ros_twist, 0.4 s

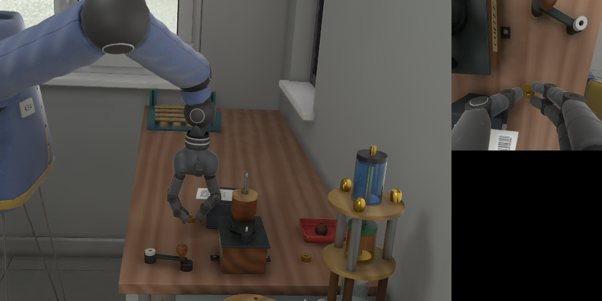R 606 -178 64, -3 0 -100, -99 -11 3, 15, tips 0 -20 176, 15 18 178, -15 17 177. Base. Camera 702 -1703 737, -1 95 -31, 100 3 6

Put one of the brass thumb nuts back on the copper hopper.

twist: {linear: {x: 0.168, y: -0.005, z: 0.131}, angular: {x: 0.00, y: 0.00, z: 0.00}}
gripper: {position: 0.000}
thumb: {thumb_x: 0.000, thumb_y: 0.000, thumb_z: 0.000}
index: {index_x: 0.000, index_y: 0.000, index_z: 0.000}
middle: {middle_x: 0.000, middle_y: 0.000, middle_z: 0.000}
cmd_vel: {linear: {x: 0.000, y: 0.000}, angular: {z: 0.000}}
